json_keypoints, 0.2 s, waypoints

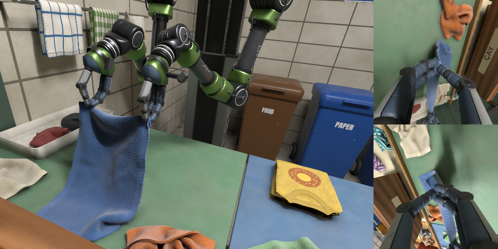R 566 -188 1051, 37 -8 -93, -91 20 -38, 0, tips 0 -7 145, 12 7 148, -12 1 145. L 562 -2 1049, 37 0 -93, 93 0 37, 0, tips 0 10 146, 12 -5 148, -12 -6 147. Base. Camera 1011 264 1273, -86 -29 -43, -36 93 8
{"right": {"points": [521.8, -178.2, 1161.7, 575.1, -189.6, 1054.3, 556.9, -185.7, 1046.8], "thumb": [0.0, -7.3, 145.3], "index": [11.5, 6.9, 147.6], "middle": [-11.5, 0.9, 144.7]}, "left": {"points": [517.5, -1.5, 1160.8, 571.5, -1.8, 1053.2, 553.0, -1.7, 1045.7], "thumb": [0.0, 9.7, 146.4], "index": [11.5, -5.2, 147.9], "middle": [-11.5, -5.5, 147.0]}, "base": [0.0, 0.0, 0.000]}

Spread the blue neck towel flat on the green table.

{"right": {"points": [485.7, -168.1, 1201.0, 546.1, -181.1, 1097.6, 528.6, -177.3, 1088.8], "thumb": [0.0, 4.2, 139.7], "index": [11.5, -5.1, 142.5], "middle": [-11.5, -3.3, 142.6]}, "left": {"points": [481.4, 6.9, 1199.7, 543.7, 6.8, 1096.6, 525.7, 6.9, 1087.8], "thumb": [0.0, -5.2, 139.6], "index": [11.5, 6.4, 142.9], "middle": [-11.5, 4.2, 142.7]}, "base": [0.2, 0.0, 0.000]}
